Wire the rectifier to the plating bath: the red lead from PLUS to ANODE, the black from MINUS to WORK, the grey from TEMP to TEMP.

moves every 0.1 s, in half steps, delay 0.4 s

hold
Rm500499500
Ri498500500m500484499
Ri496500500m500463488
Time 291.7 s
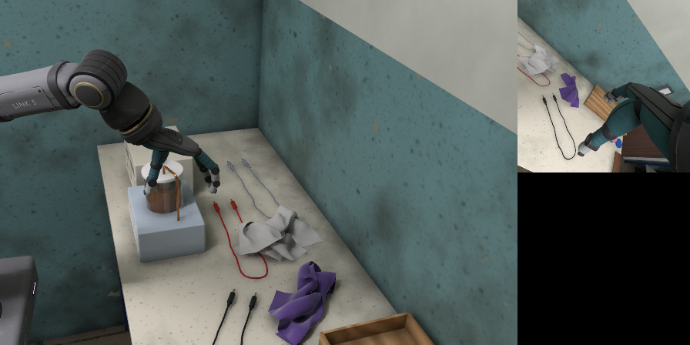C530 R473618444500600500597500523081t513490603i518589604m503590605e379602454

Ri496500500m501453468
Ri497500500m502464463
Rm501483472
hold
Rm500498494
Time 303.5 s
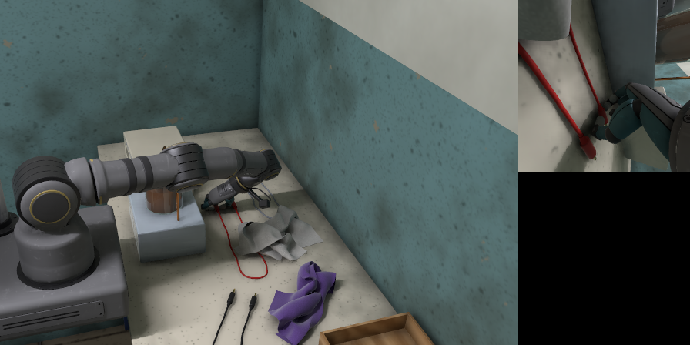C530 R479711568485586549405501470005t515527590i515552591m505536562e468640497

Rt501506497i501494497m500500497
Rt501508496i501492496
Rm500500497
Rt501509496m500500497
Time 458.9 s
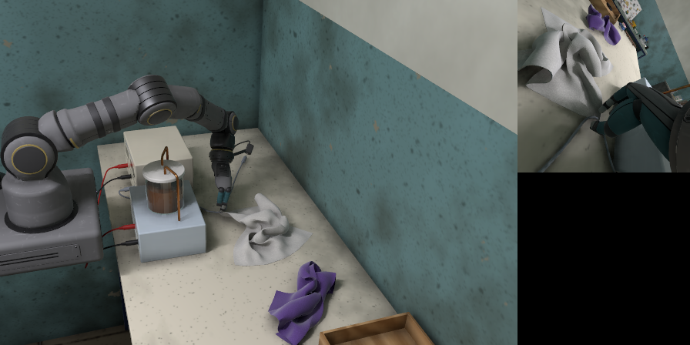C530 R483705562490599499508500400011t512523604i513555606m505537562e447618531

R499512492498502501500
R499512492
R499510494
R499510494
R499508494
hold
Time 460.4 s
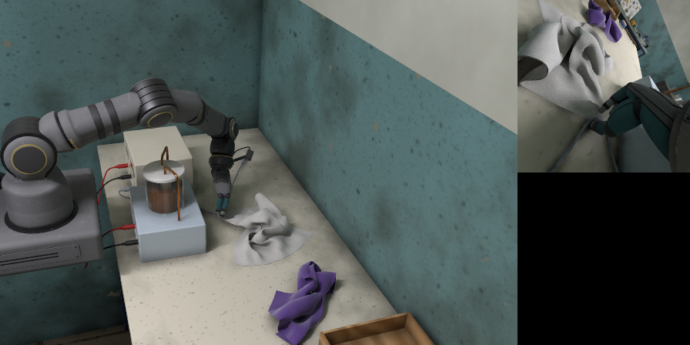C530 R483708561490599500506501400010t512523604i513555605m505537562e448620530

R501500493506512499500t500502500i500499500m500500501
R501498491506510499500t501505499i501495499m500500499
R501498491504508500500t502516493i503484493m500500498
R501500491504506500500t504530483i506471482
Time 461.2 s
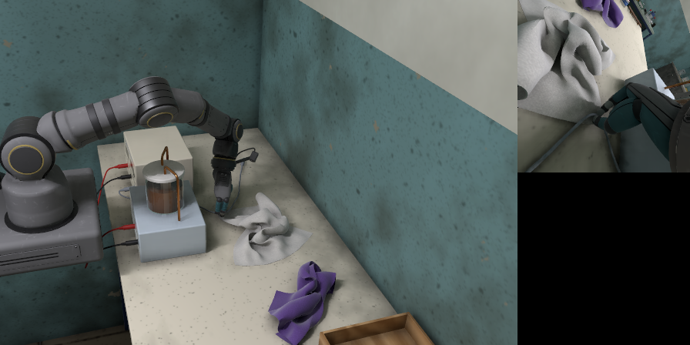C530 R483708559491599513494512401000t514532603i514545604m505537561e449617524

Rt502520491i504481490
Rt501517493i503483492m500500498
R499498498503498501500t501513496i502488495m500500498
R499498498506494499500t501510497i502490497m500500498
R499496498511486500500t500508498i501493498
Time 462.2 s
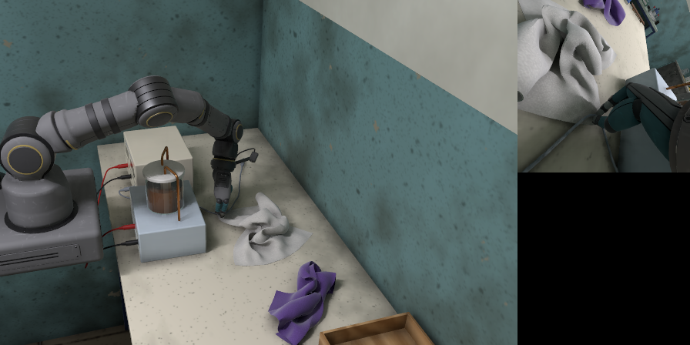C530 R483708559491598516495516401000t514532604i515545605m505537554e450615522

R499494498531464506500t500502500m500500504
R502494499532464508500t500501500m500500503
R502496499533464510500i500499500m500500503
R502496499531466511500
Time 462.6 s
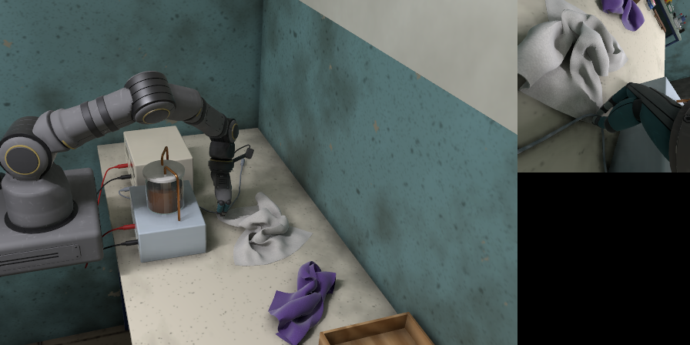C530 R483707559486595527513529405000t513531604i514545605m505537554e449610515

R502498499531466513500m500500502
R502498499530466513500
R502500499530466515500
R501500502529466518500m500500501
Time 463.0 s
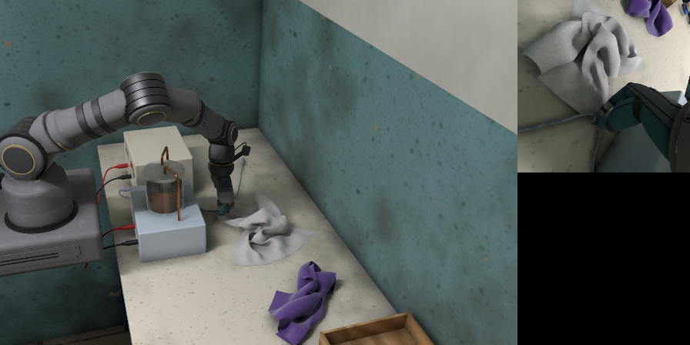C530 R483706559478590538527543414000t513531604i514545605m505537558e449608507

R500498500527470517500
R500498500524474516500
R500498500519480514500
R502500499513484510500
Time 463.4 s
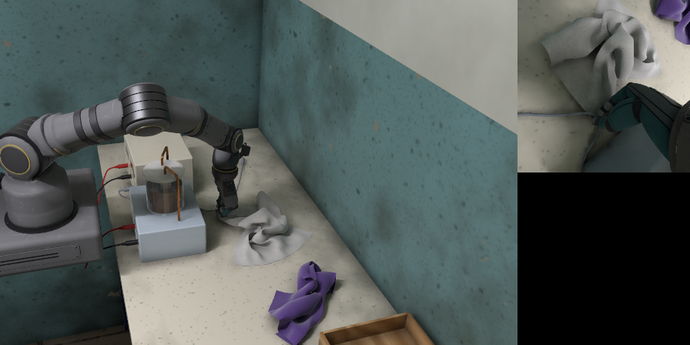C530 R482705560461579547540560431000t513531604i514545605m505537560e450611499

hold
R502500499503496503500i500500499
hold
hold
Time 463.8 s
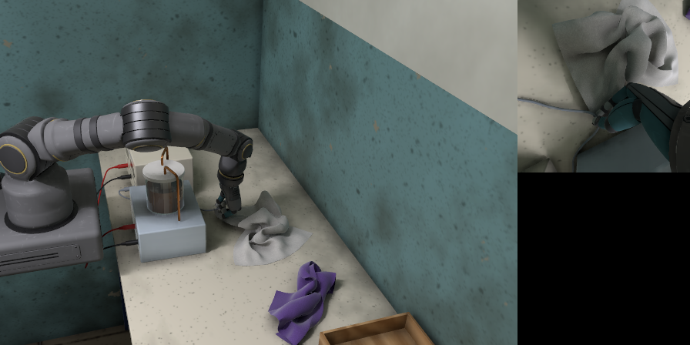C530 R482705560449570550543571445000t513531604i514545605m505537561e451616493

Ri500499500
hold
Rt500502500i500497500
Rt500507498i501493498m500500499
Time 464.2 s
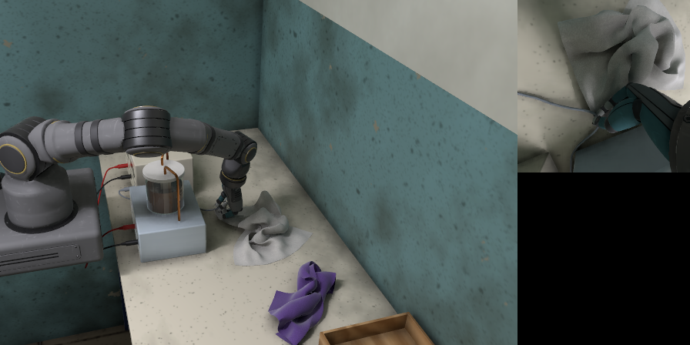C530 R482705560443566550544575451000t513531604i514546605m505537561e452618492

Rt501512496i502489496m500500497
Rt501514495i502487495
Rm500500497
R499498503503500503500t501514495m500500497
R499496507506500504500t501515495
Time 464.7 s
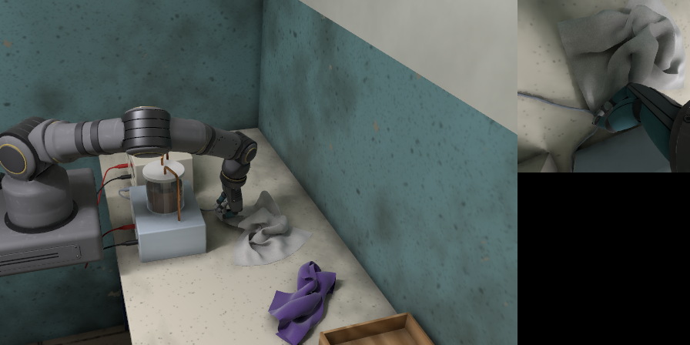C530 R482705560443566550543575451000t513531605i514545605m505537561e452618492

R498494512511502506500m500500497
R499492513514502507500
R498492516515502509500i502487494m500500498
R498492516515502509500m500501498
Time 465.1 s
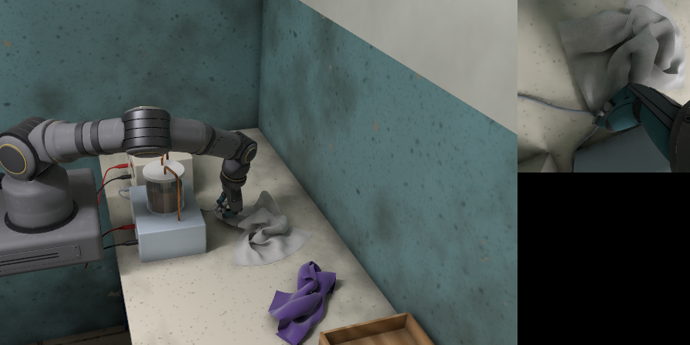C530 R482705560443566550543575451000t513531605i514544605m505537558e452618492

R498492516515504511500
R499492513515504509500
R498494512512504508500
R498496510509502507500
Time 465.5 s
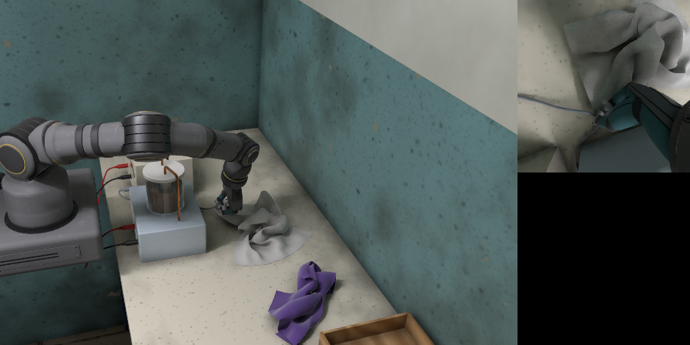C530 R481704562442561554541579455000t513532605i514544605m506537554e452621491

hold
hold
hold
hold
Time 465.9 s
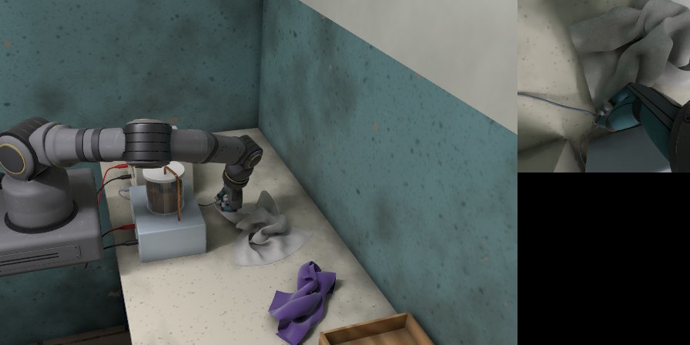C530 R481702565439552560535585461000t513532605i514545605m506538553e452623490

R500498500497502497500
R499498498491506493500
R501498497483510485500
R500498496474514480500
R500500496466518477500
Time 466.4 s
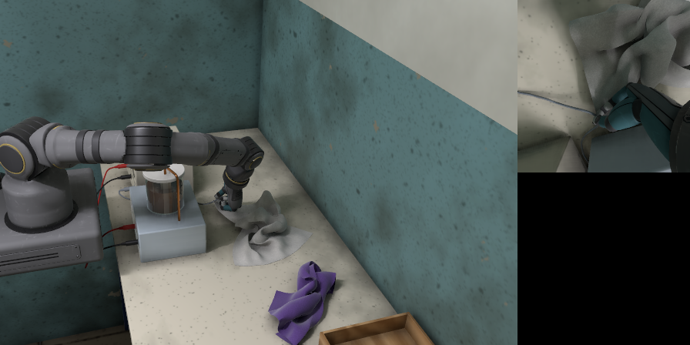C530 R481702566439549562533587463000t513532605i514545605m506538553e452624489

R499500494465520478500
R498500496463522479500
R500498496461522480500
R500498496461522480500
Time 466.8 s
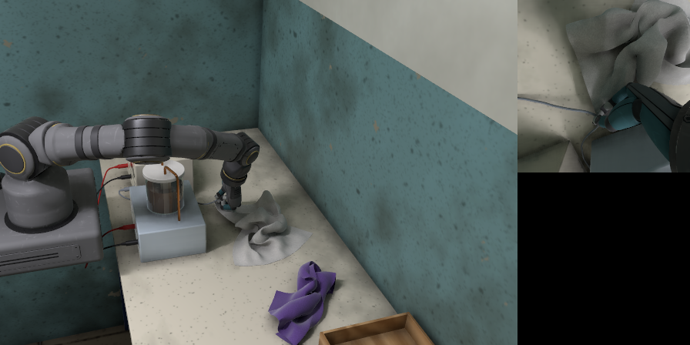C530 R481702565443556561535583457000t513532605i514545605m506538553e452620491

R500500496460522482500
R500502496460522482500
R502504495459524485500
R502504495459526485500
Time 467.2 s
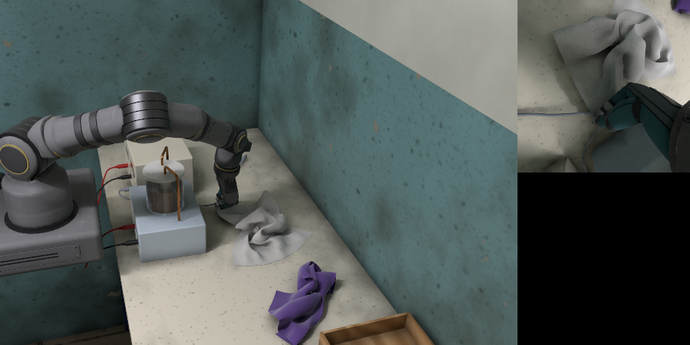C530 R481703564459575552539566436000t513532605i514545605m506538553e450612498

R500506496460528487500
R501510497462528488500
R501512497463528490500
R503514497466526493500
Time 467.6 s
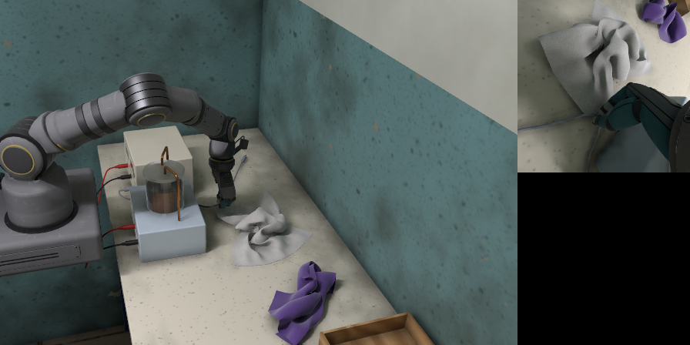C530 R482704563473588539535547419000t513532605i514545605m506538553e449608508

R501512497472524495500
R501508497479518496500
R501506497486512497500
Rt501510496i502491496m500500502
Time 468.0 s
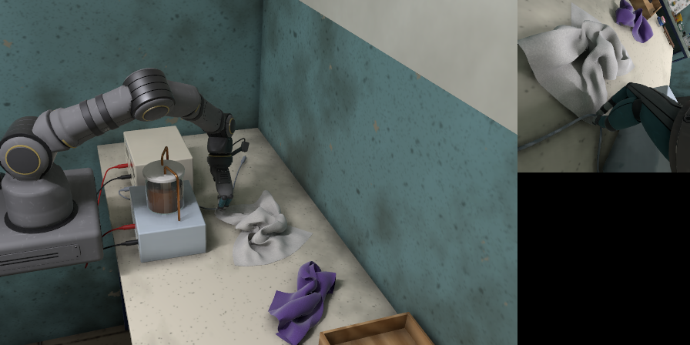C530 R482705562482595524525528407000t513532605i514545605m506538553e449610518

Rt500501499i500501499m500499503
Rt500495500i499507500m500499508
Rt499493500i498508500m500500506
Rt500493500i499507500
